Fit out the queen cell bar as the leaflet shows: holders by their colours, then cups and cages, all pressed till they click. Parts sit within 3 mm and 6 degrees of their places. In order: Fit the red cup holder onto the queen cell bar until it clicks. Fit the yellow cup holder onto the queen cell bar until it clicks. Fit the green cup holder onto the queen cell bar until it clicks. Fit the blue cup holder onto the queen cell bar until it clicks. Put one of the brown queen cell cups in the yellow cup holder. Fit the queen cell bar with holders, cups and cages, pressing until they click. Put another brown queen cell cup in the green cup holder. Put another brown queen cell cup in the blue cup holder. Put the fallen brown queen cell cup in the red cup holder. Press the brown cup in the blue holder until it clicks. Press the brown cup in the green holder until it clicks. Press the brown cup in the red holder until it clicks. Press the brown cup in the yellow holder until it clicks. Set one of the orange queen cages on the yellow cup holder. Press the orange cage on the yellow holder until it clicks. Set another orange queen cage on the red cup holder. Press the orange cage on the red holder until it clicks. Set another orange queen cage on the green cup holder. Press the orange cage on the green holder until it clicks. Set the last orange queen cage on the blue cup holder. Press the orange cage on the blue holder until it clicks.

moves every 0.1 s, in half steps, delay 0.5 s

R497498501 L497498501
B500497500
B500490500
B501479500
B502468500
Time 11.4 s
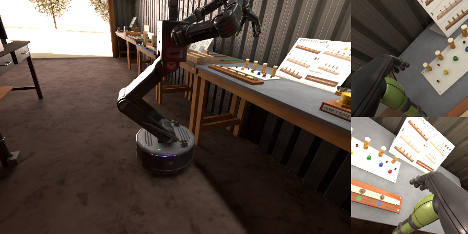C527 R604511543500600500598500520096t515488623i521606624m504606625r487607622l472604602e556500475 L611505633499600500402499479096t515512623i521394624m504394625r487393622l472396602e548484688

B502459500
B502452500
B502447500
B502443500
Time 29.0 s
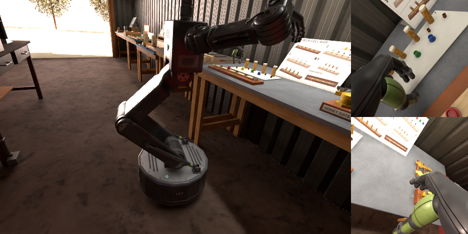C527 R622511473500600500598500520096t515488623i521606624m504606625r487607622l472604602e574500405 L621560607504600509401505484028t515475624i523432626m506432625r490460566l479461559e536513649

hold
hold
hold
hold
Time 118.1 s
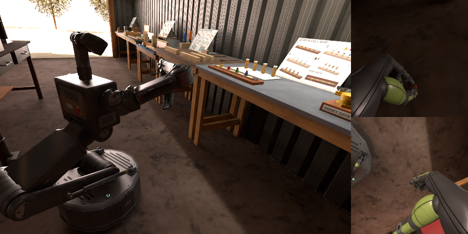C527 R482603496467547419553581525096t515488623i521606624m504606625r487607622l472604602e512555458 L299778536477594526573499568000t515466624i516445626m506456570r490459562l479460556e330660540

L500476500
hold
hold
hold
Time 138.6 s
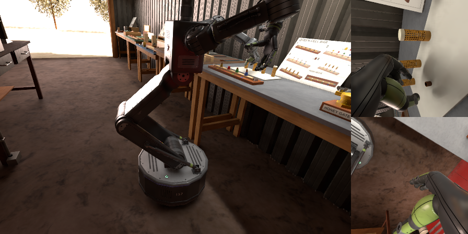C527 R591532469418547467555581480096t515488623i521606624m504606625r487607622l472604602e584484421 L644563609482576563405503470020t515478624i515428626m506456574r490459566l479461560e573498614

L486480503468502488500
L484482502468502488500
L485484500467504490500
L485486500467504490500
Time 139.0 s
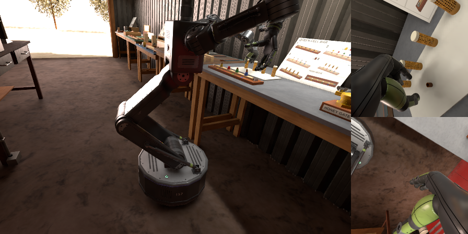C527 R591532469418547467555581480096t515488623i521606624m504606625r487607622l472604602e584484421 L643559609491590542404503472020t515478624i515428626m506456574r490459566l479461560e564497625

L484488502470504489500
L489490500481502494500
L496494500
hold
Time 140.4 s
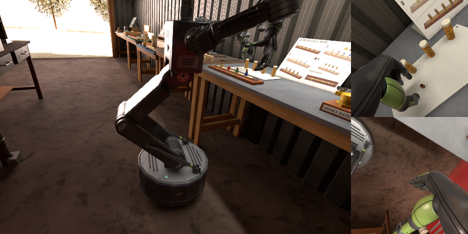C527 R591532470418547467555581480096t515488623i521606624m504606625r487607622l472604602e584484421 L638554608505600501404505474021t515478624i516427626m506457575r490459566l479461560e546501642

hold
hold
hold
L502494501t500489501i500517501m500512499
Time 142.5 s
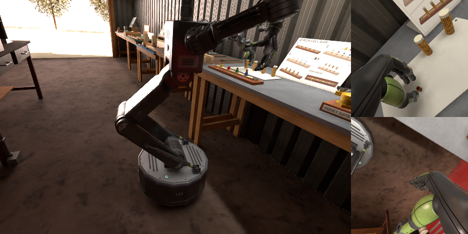C527 R591532470418547467555581480096t515488623i521606624m504606625r487607622l472604602e584484421 L643564610505600501402505478021t515472625i524437625m506435625r490459566l479461560e549506641

hold
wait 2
L497512501
L497528503
L498534504
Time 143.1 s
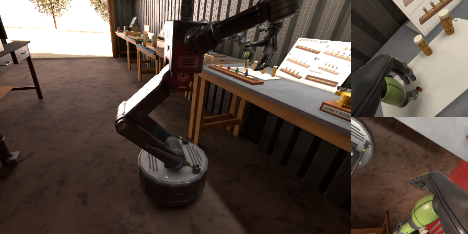C527 R591532470418547467555581480096t515488623i521606624m504606625r487607622l472604602e584484421 L643564610505600501402505478017t515469625i524437626m506437625r490460566l479461560e549506641

L498528504
L497518501
L498512499
L498504499
hold
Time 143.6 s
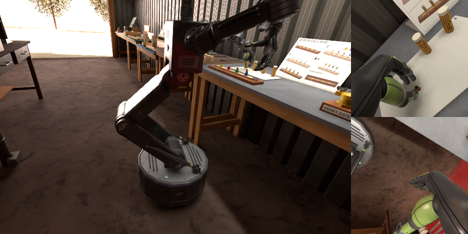C527 R591532470418547467555581480096t515488623i521606624m504606625r487607622l472604602e584484421 L643567610505600501402505479017t515469625i524437626m506437625r490460566l479461560e549507641

hold
Lt500494500i500506500m501505500
hold
Lt500494500i500506500m500505500
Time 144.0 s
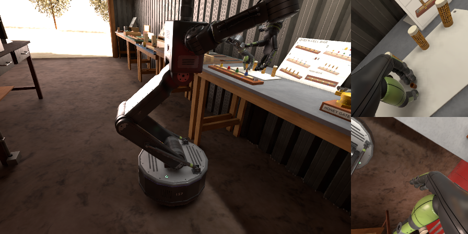C527 R591532470418547467555581480096t515488623i521606624m504606625r487607622l472604602e584484421 L643572611505600501402505478017t515469625i524437626m506437625r490460566l479461560e550509641

L498498499t500494500i500506500m500505500
Lt500499500i500506500m500505500
Lt500497499i499502499m500501499
L498496499t500495498i499502499r500499498l500500499
L498482499t501494498i499500499l500500498
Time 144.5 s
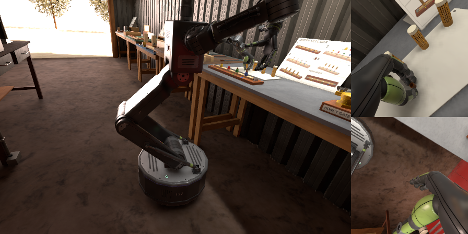C527 R591532470418547467555581480096t515488623i521606624m504606625r487607622l472604602e584484421 L643573611505600501402505478009t515465625i524442626m507441625r490460566l479461560e550509641

L494464498r500500498
L474454489m500502499r499500498l500499498
L453452478e474472510
L434458467
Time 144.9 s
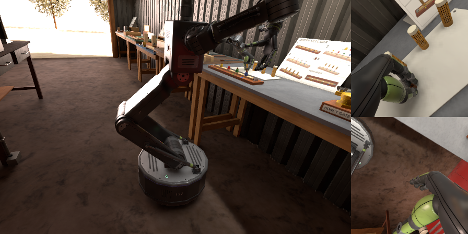C527 R591532470418547467555581480096t515488623i521606624m504606625r487607622l472604602e584484421 L643572611505600501402505478005t515465625i524446626m507444626r490460566l479461560e550509641

L421470462
L415478459
L415478459
L417480460
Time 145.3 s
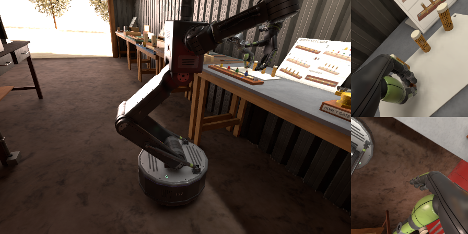C527 R591532470418547467555581480096t515488623i521606624m504606625r487607622l472604602e584484421 L641567610505600501402505478005t515463625i524444626m507442625r490460564l479461557e548507642

L419482461
L428484465502500501500
L441488470
L461498479
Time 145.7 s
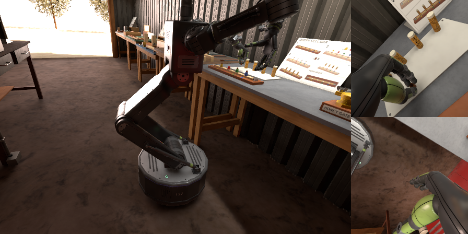C527 R591532470418547467555581480096t515488623i521606624m504606625r487607622l472604602e584484421 L625559602506600501403506478005t515463625i524444626m507442625r490460563l479460557e539504646

L477504488e495494502
L489504495
hold
L498500499499500502500
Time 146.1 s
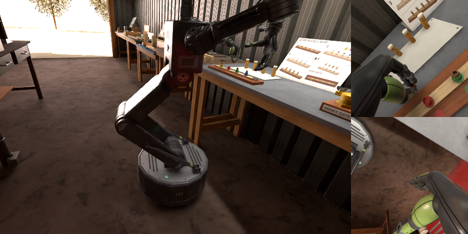C527 R591532470418547467555581480096t515488623i521606624m504606625r487607622l472604602e584484421 L608556594506600501403506478005t515463625i524444626m507442625r490460563l479460557e532503648

hold
hold
L497508503495500496500
L495520507490500493500
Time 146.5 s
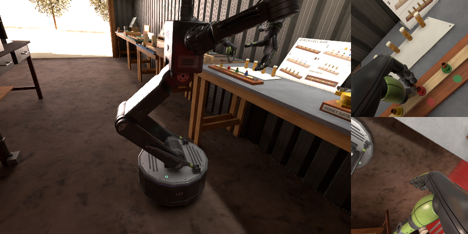C527 R591532470418547467555581480096t515488623i521606624m504606625r487607622l472604602e584484421 L602556591506600501403506478005t515463625i524444626m507442625r490460563l479460557e531502648

L496522505
L499518502
L500512500
L498508499
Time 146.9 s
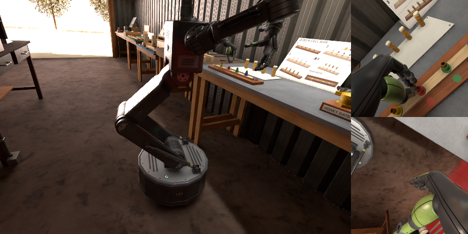C527 R591532470418547467555581480096t515488623i521606624m504606625r487607622l472604602e584484421 L602556591505600501403505478005t515463625i524444626m507442625r490460563l479460557e531502648

L498506499
L498504499t501498499
Lt500499500i500501500m500501500
Lt500501500i500499500m500499500
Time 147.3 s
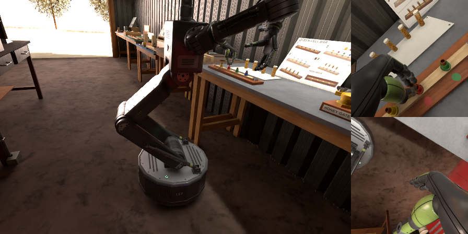C527 R591532470418547467555581480096t515488623i521606624m504606625r487607622l472604602e584484421 L602561592508600496403507478005t515463625i524444626m507442625r490460563l479460557e528506650

Lt500503500i500497500m500496500
Lt500505500i500494500m500494500
Lt500506500i500493500m500494500r500500502l500500501
Lt500504500m500498500l500500502
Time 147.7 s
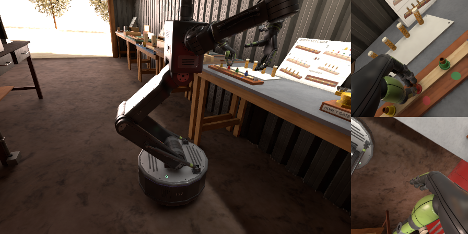C527 R591532470418547467555581480096t515488623i521606624m504606625r487607622l472604602e584484421 L602563592507600497403507478005t515463625i524444626m507442625r490460563l479460557e529507650

Li500498500r500500502
Lr500500502
Li500501499l500501501
hold
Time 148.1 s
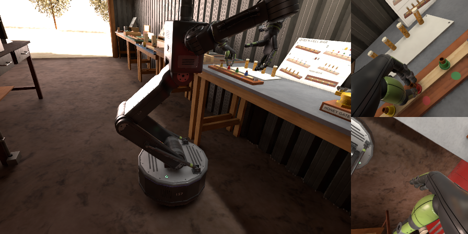C527 R591532470418547467555581480096t515488623i521606624m504606625r487607622l472604602e584484421 L602563592507600497403507478012t515466625i524441626m507439625r490460563l479460557e529507650

hold
Ll501500500
R499498497 L498496499
R500498485e492498492 L500482496
R504498471e485496485 L504468486
R507498459e477494477 L516474457501502498500
R507500453e474494476 L530486430503504497500
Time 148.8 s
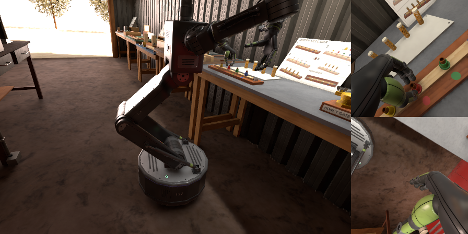C527 R591532470418547467555581480096t515488623i521606624m504606625r487607622l472604602e584484421 L602563592508600497403507478018t515470625i524437625m507436625r490460566l478461559e529507650

R507500457e476496479 L536494415505506498500
R505498467e483498484 L538498416505506498500
R501498483e491498492 L536500417503504497500
R498498495 L534498421503504497500
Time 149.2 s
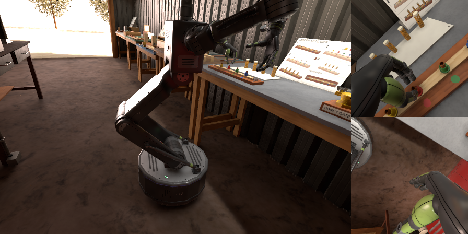C527 R592532466418547467555581480096t515488623i521606624m504606625r487607622l472604602e582484419 L603559590508600496403507478018t515470625i524437625m507436625r490460566l479461559e530505650

R497498501 L529498432503504497500
L524498445501504498500
L517498461501504498500
L511498474
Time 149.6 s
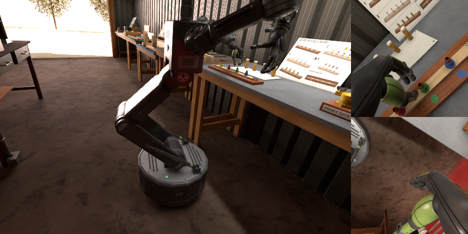C527 R593532457418547467555581480096t515488623i521606624m504606625r487607622l472604602e577483415 L611558572509600500402509482018t515470625i524437625m507436625r490460566l479461559e549500639

L503498488
hold
hold
hold
